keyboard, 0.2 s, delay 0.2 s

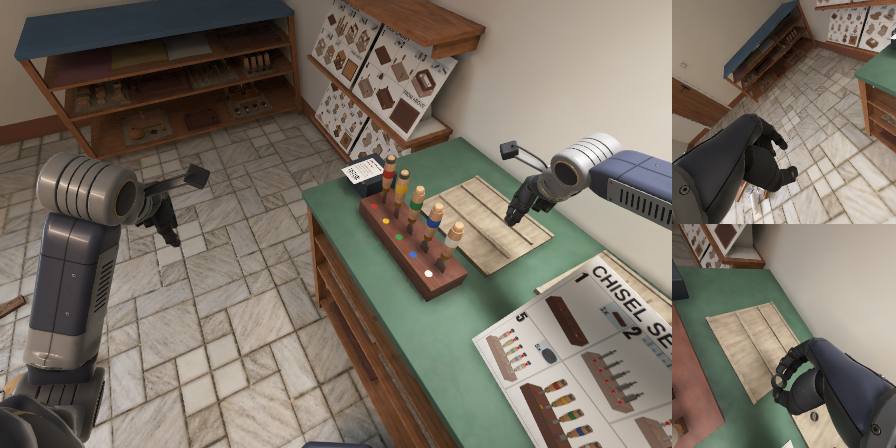R 389 526 469, -15 99 -8, 52 15 84, 17, tips 14 30 123, 23 64 125, 6 62 125, -10 42 56, -22 42 51. L -290 444 362, 0 100 0, 38 0 -92, 17, tips 15 -25 125, 15 -69 126, 6 -43 74, -10 -41 66, -21 -39 59. Base. Camera 716, 0 76 65, 100 0 0

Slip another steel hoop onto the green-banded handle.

R> a42 r16 w14 i1 q3 l1 x15
